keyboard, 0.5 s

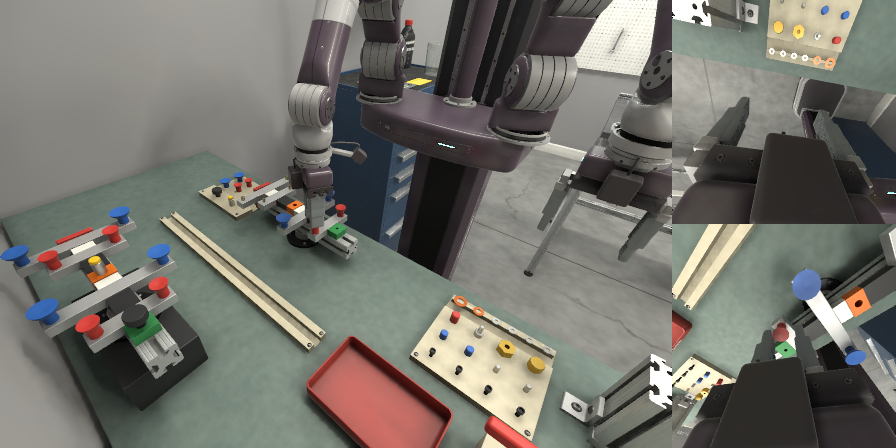R -36 378 517, 0 100 -3, -33 2 94, 31. L 380 283 353, 0 100 0, -75 1 66, 94. Base. Camera 501, 2 61 79, 100 -3 0

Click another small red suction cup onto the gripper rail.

R> a59 r10 w83 q7 z3
